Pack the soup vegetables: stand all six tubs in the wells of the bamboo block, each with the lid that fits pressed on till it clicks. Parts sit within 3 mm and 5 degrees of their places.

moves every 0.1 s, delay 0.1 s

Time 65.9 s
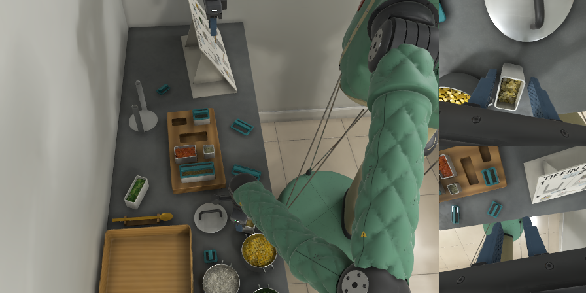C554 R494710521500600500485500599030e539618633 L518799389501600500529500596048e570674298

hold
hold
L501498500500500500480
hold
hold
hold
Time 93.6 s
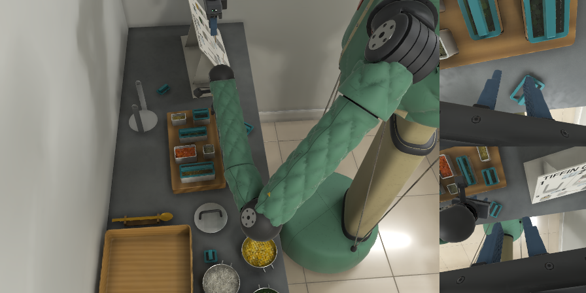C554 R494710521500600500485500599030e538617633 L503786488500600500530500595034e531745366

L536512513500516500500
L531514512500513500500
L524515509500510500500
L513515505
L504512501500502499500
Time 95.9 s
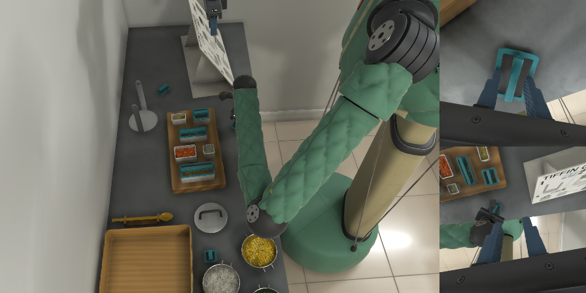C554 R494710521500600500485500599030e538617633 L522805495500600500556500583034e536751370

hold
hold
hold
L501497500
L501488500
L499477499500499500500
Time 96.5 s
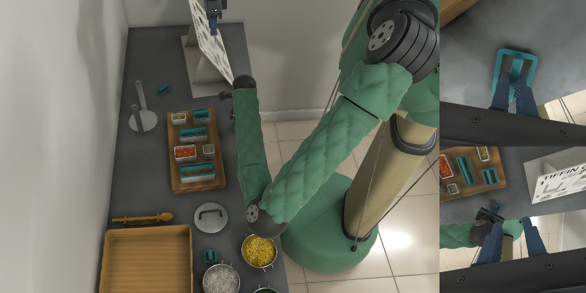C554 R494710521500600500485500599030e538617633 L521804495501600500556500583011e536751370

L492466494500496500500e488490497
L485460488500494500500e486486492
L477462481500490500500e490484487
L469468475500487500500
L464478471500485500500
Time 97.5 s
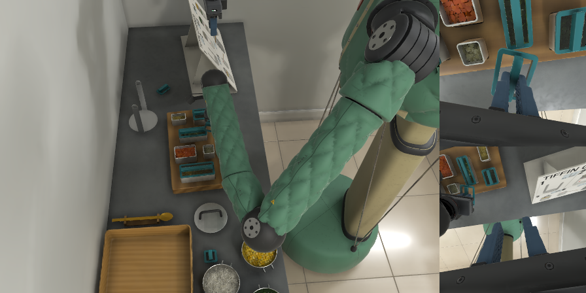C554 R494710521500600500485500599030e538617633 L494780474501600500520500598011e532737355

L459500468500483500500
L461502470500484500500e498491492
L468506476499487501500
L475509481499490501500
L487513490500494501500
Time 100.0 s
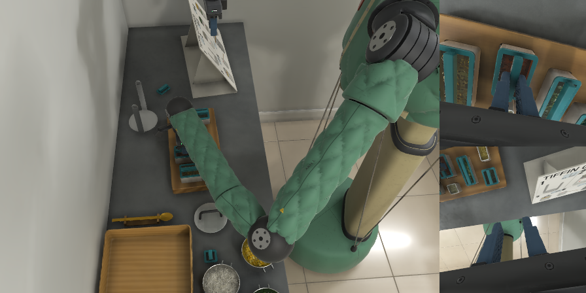C554 R494710521500600500485500599030e538618633 L468790455500600500486500599011e535734348

hold
hold
L501499500500500500519
hold
hold
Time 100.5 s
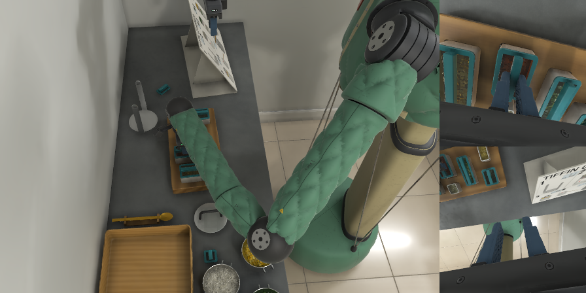C554 R494710521500600500485500599030e539617633 L468790455500600501486499599017e535734347

hold
hold
L501491503499499500500
L499483506
L495478518500496500500
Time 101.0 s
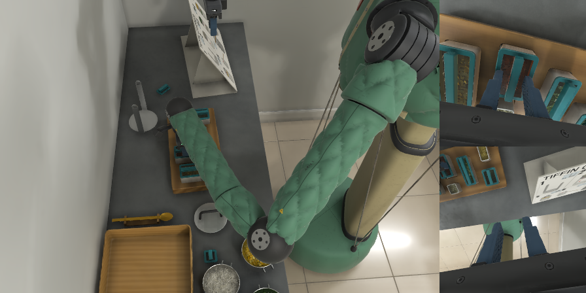C554 R494710521500600500485500599030e539617633 L468789455500600500485500599030e535734348

L491479532500493500504
L487483545500490500500
L485490549500489500500
L484494553500488501500
L485497553500488501500
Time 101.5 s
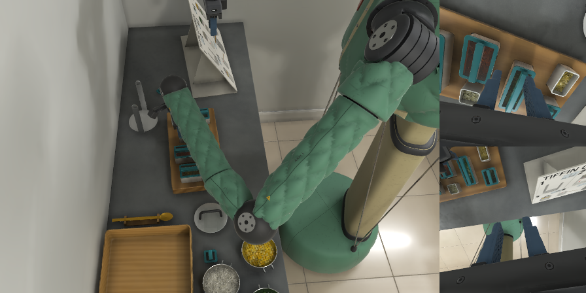C554 R494710521500600500485500599030e539617633 L463781472501600500472500596034e526739364

L485499552500488500500e479510556
L485500552500489500500
L484500552500489501500
L485501551500488501500
L485500551500488501500
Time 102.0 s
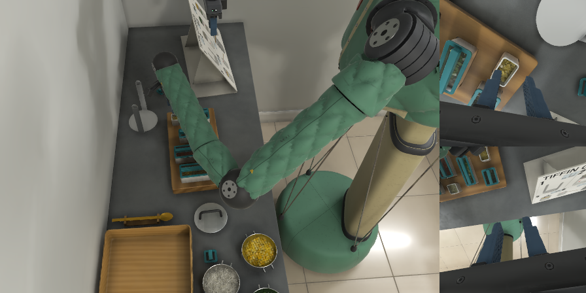C554 R494710521500600500485500599030e538617633 L454781500501600500452500588034e517745392

L485500552500488501500
L485502551500489501500e487495557
L485504551500489500500e488493558
L484508550501489500500e491493558
L485513547501489501500e495493556
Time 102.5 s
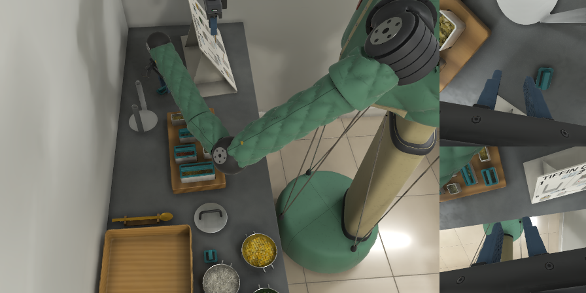C554 R494710522500600500485500599030e539617633 L445783529501600500434501575034e511745422

L488518538500491501500e497493548
L492525527500493501500
L495525514
L498520505501499501500
L500511499
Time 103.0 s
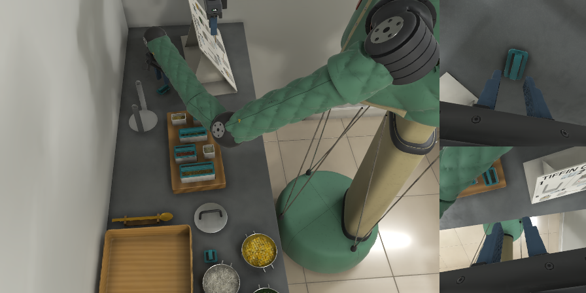C554 R494710522500600500485500599030e538617633 L439794547501600499424501564034e511744443

L501504498
hold
hold
hold
hold
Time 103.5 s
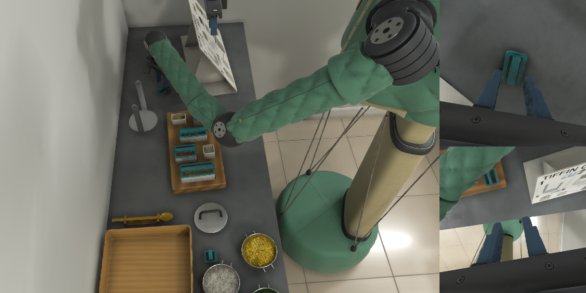C554 R494710522500600500485500599030e539617633 L439797547500600500424500564034e511744443

L501498498
L501498497
hold
hold
hold
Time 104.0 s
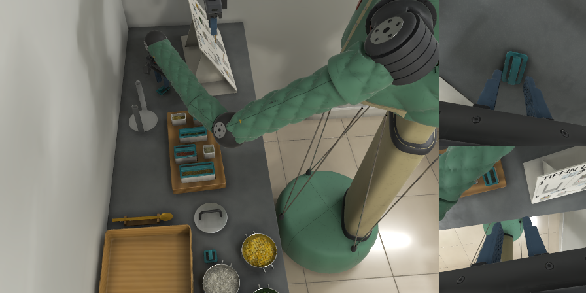C554 R494710522500600500485500599030e538617633 L439797547500600500424500564034e511744443

L500506499
L499514499
L500516499
L500512499
L500506499
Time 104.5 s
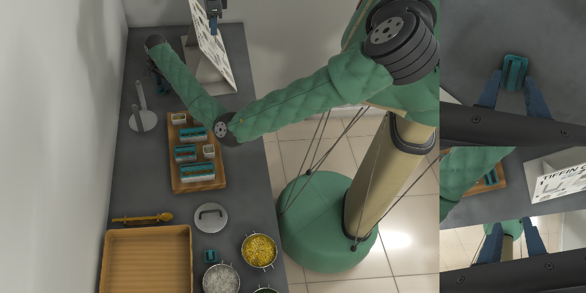C554 R494710522500600500485500599030e539617633 L438802547501600500424500564034e512745444

hold
L501498499
L501498498500499500466
hold
hold
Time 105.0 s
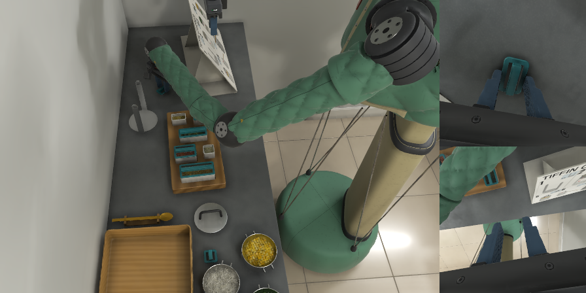C554 R494710522500600500485500599030e538617633 L438804547501600500423500564024e513746444

hold
L501497499
L501489499
L501478498500501500500
L502465494500503500500e490490496
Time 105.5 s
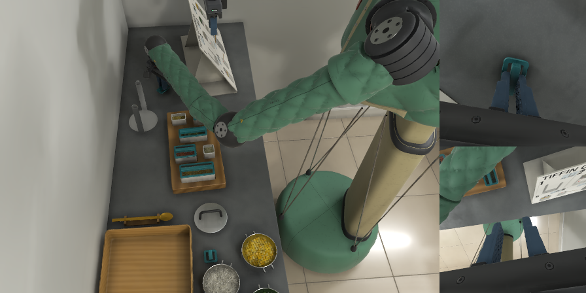C554 R494710522500600500485500599030e538617633 L438802547501600500423500564011e513746444

L505457489500504500500e488489489
L509457480500507500500
L512461471500511500500
L515473464500515499500
L518482458500517499500
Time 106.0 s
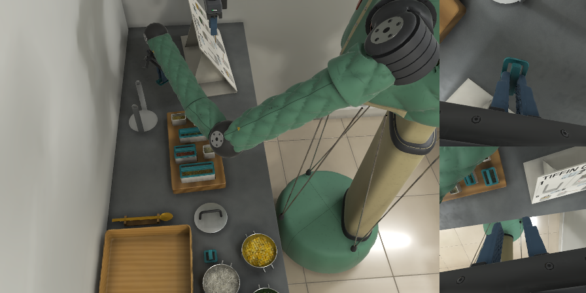C554 R494710521500600500485500599030e538617633 L442782538499600500433499574011e509743433

L519493456500518499500
L519500456500518499500e503498457
L518504457500517499500e504497457
L518506457500517500500e506497457
L518507458500517500500
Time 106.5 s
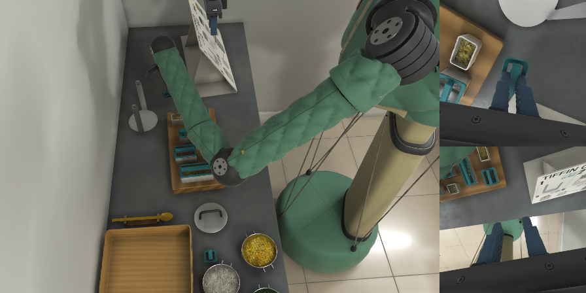C554 R494710521500600500485500599030e539617633 L451780515500600500460500592011e511743407

L517505460500516499500
L515506466500514499500
L512506474500511500500
L508507484499507500500
L504509493
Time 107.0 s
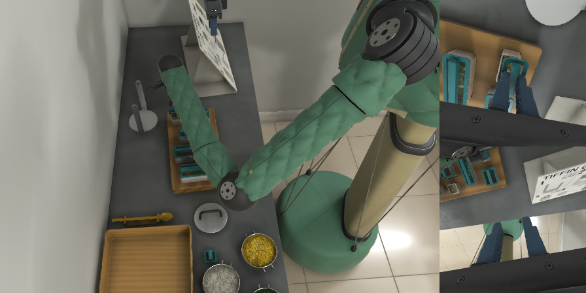C554 R494710521500600500485500599030e539617633 L459784497500600500484500599011e516742386

L502506499
L501502500500500500500
hold
hold
hold
hold
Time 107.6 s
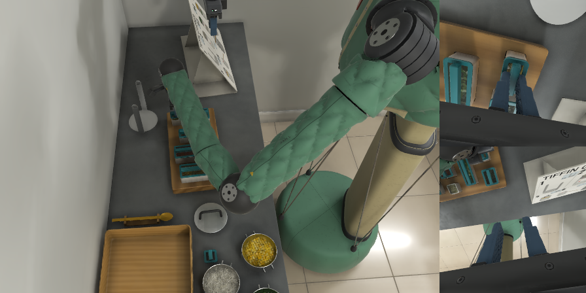C554 R494710521500600500485500599030e538617633 L459787496500600500485500599011e517743385

hold
L501498501
hold
hold
L501499500
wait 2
L502501500500501500500
L502503500500502500500
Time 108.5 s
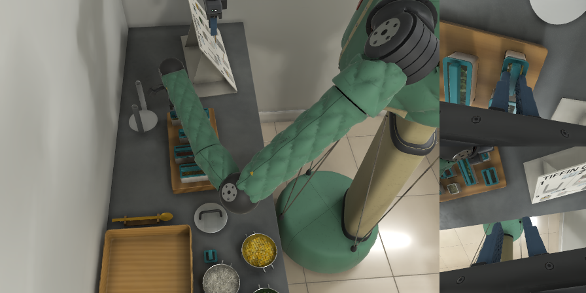C554 R494710521500600500485500599030e539617633 L459787497500600500485500599011e517743385

L502504500
L501504500
L501504500
L501504500
L501504500
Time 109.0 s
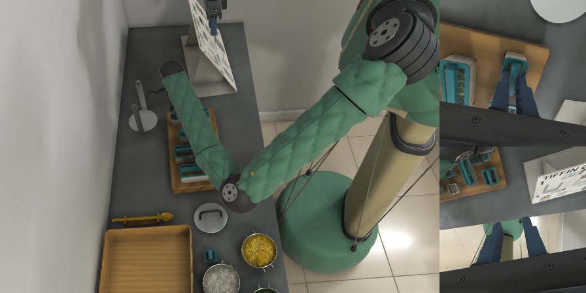C554 R494710521500600500485500599030e539617633 L459790497501600500487500599011e518743385

L502506500
L502508500
L501510500
L501512500
L501499500
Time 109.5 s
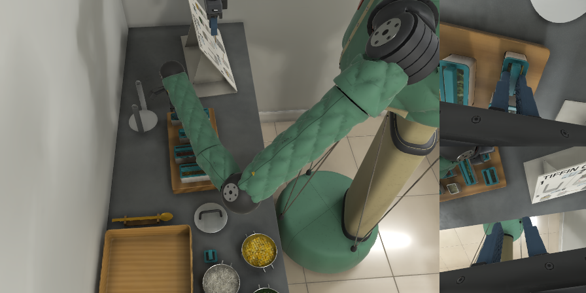C554 R494710521500600500485500599030e538617633 L459790497501600500487500599011e518743385

hold
hold
hold
hold
hold
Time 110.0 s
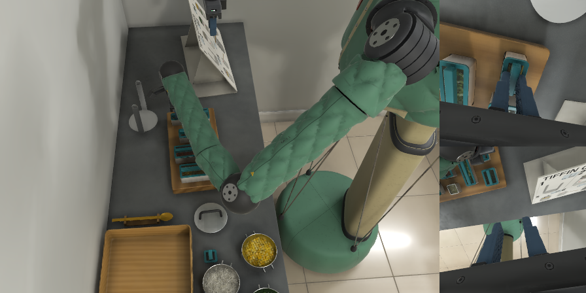C554 R494710521500600500485500599030e538617633 L459790497501600500487500599011e518744385

L502498500
hold
L501498500
hold
L501498500500500500519
hold
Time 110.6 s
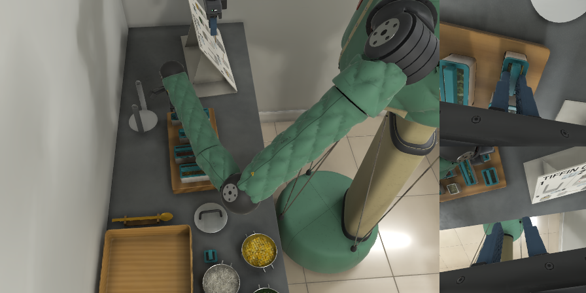C554 R494710521500600500485500599030e539617633 L459790497501600500487500599011e518744385

hold
hold
L501496499
L501488496500501501500
L503481489500503501500
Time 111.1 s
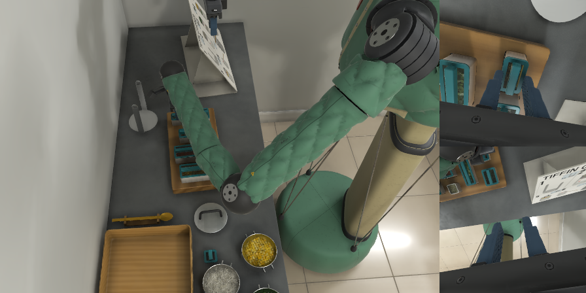C554 R494710521500600500485500599030e539617633 L459789497501600500487500599030e518743385

L507478475500508500500
L511480462500513500504
L512485453500516500500
L514490449500517499500
L514495449500517499500
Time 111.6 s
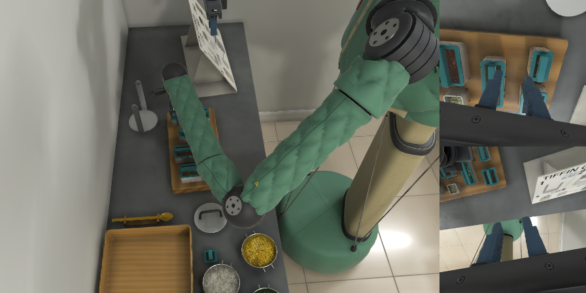C554 R494710521500600500485500599030e539617633 L463780482500600500504500600034e520737369

L514498447500518500500
L514499449500517500500e516474455
L514498449500517500500
L514498450500517500500
L514499449500518500500
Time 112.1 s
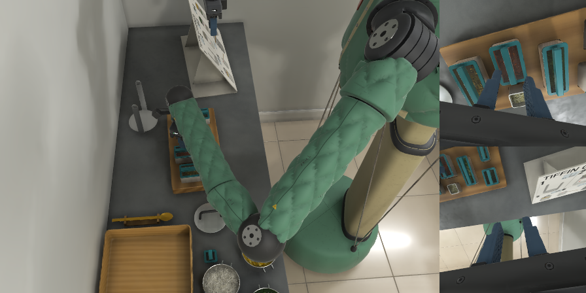C554 R494710521500600500485500599030e539617633 L470779454500600501536500593034e530723342

L514498449500518499500
L514499448499518499500
L514499449499517500500
L514499449500517500500
L514498449500517500500
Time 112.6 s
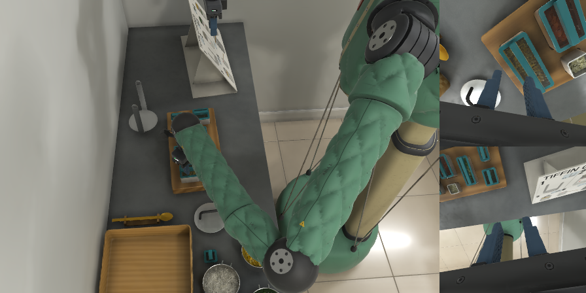C554 R494710521500600500485500599030e539617633 L477779426500600500564500577034e543705320

L514498449500517500500
L514499448500518500500
L514499450500518500500
L514499448500518500500
L514500448500517500500
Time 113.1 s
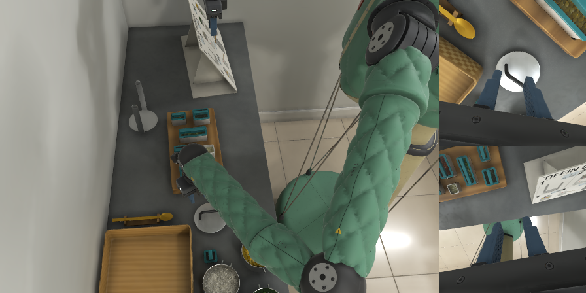C554 R494710521500600500485500599030e539617633 L484779398500600500586500552034e558682304

L514503450500517500500
L514507451499517500500
L513515452499516500500
L512522459500514500500
L508527472500509500500
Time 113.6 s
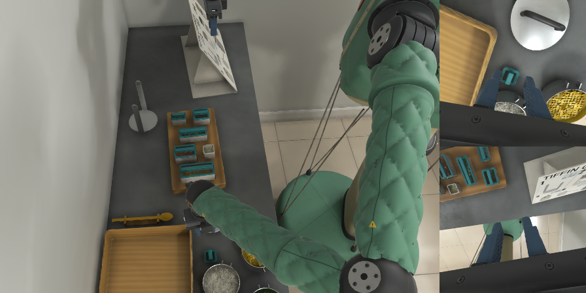C554 R494710521500600500485500599030e539618633 L490784371500600500598500522034e568661297

L506529483500506500500
L503524494
L502516498
L501506501
hold
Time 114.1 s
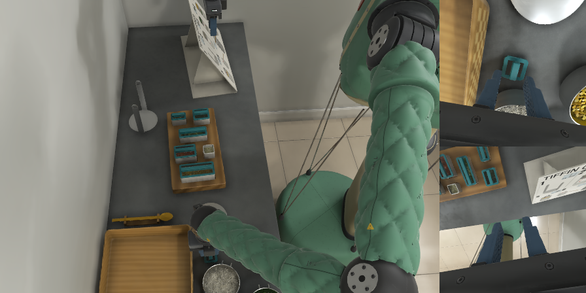C554 R494710521500600500485500599030e539618633 L492797362501600500599499512034e568664297

L502498501
hold
hold
hold
hold
L500498501
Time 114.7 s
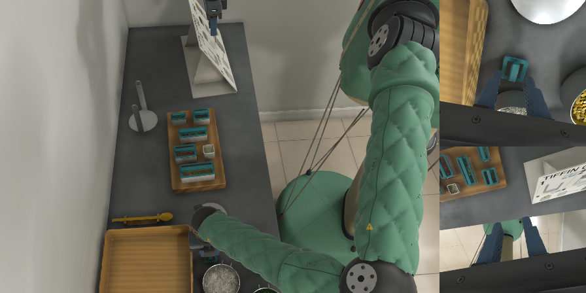C554 R494710521500600500485500599030e539618633 L493798362501600500599499512034e568664297

hold
L501498501
hold
L502499501
L503504501
L504511502
L503514502
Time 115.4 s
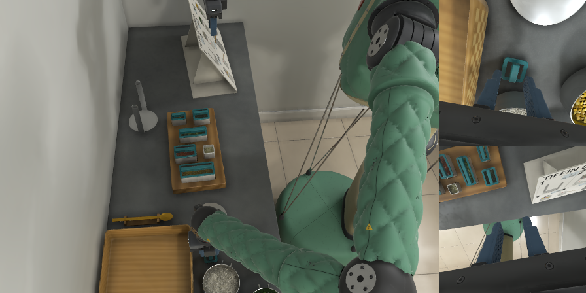C554 R494710521500600500485500599030e539618633 L493799363501600500599499512034e568665297

L502513500
L502509500
L502503501
hold
L501497501500500501466
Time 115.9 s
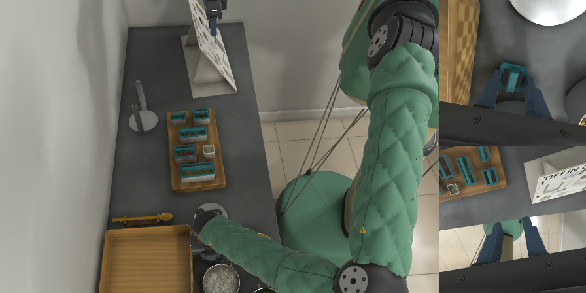C554 R494710521500600500485500599030e539618633 L493805363501600500599499512034e567670298

L501498501
hold
hold
hold
hold
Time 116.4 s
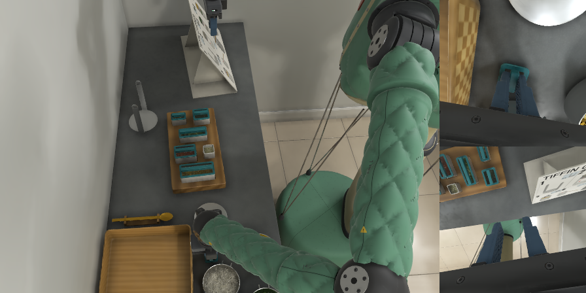C554 R494710521500600500485500599030e539618633 L493805363500600500599500512011e567669298

hold
L501490501
L501479502500499500500
L501467509500496500500
L501458517500492500500
L500459527500488500500
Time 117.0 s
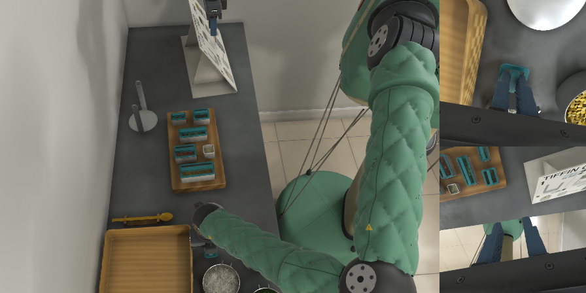C554 R494710521500600500485500599030e539618633 L493795365500600500599500516011e568665297

L499465535500483499500
L500476539500481499500
L500483540500481500500
L500489540500482500500
L500492540500481500500e483532511
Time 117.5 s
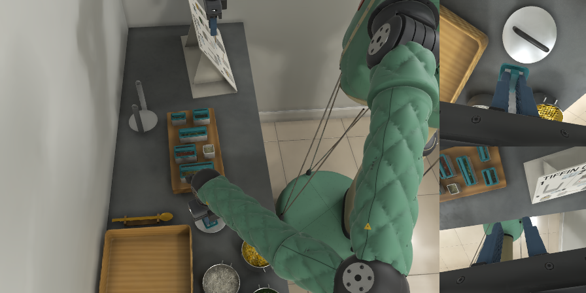C554 R494710521500600500485500599030e539618633 L493781384500600500589500546011e566666298

L500494540500481500500
L499495541500481500500
L500496541500481500500
L500496540500482500500
L500496541500481500500
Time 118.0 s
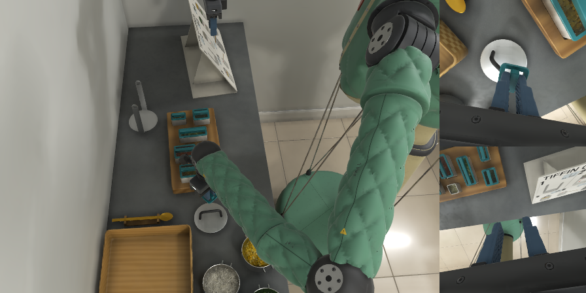C554 R494710521500600500485500599030e539618633 L492779405500600500567500574011e559682304

L500496540500481500500
L500496540500481500500
L500497540500482500500
L500497540500482500500
L500497540500481501500
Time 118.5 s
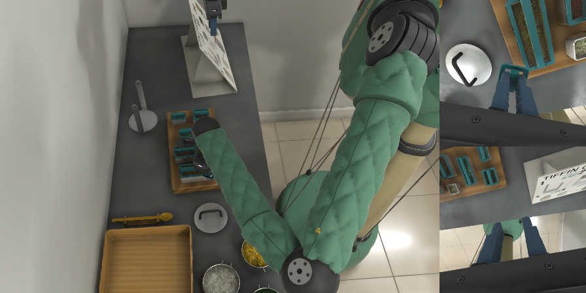C554 R494710521500600500485500599030e539617633 L491778426501600500538499592011e550701314

L500497540500481500500e480534531
L500499539500481500500e480533533
L500501540500481500500
L501504540500482500500
L500508535500484501500
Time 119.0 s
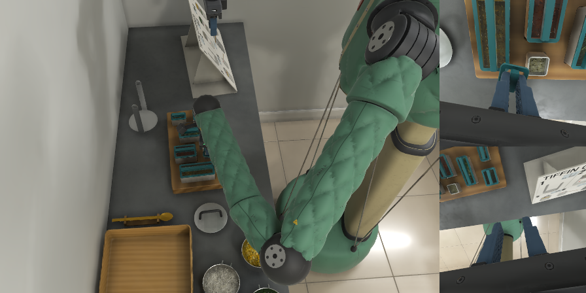C554 R494710521500600500485500599030e539618633 L491778448501600501503499600011e541719330

L501514529500487501500
L501517519500491500500
L501516508500496500500
L501511502
hold
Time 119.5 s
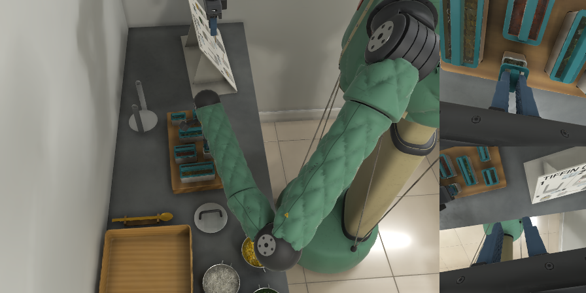C554 R494710521500600500485500599030e538617633 L490786458501600500486500599011e539731341

hold
hold
hold
L499500500500499500500
L498502500
L499503500
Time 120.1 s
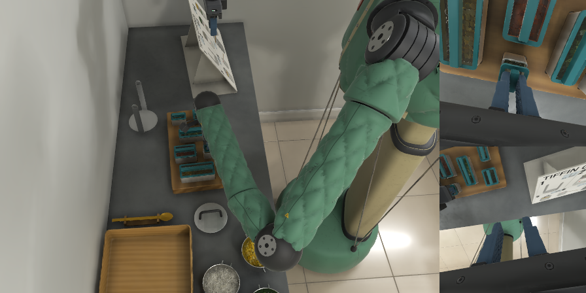C554 R494710521500600500485500599030e539617633 L490787458500600501486499599011e539731342

L500504500
L501504501
L501505501
L501505501
L501504501
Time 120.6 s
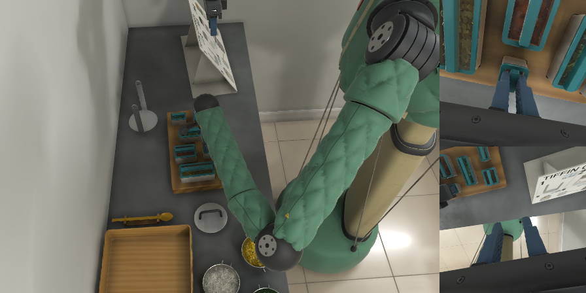C554 R494710521500600500485500599030e539617633 L489790458500600501485499599011e540732342

L501506501
L501508500500500500500
L501510500
L501499500
hold
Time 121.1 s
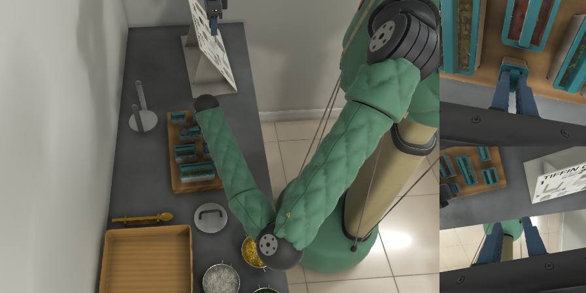C554 R494710521500600500485500599030e538618633 L489790458500600500485500599011e540733342

hold
hold
hold
hold
L502498501
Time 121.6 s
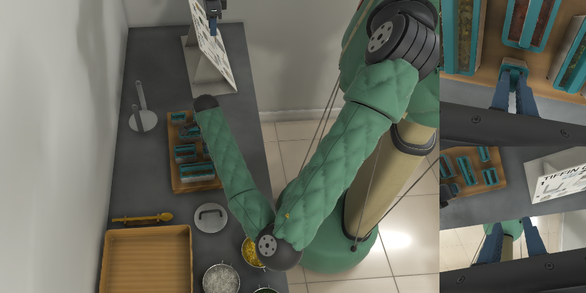C554 R494710521500600500485500599030e539617633 L489790458500600500485500599011e540733342

hold
hold
hold
L501498501500500500519
hold
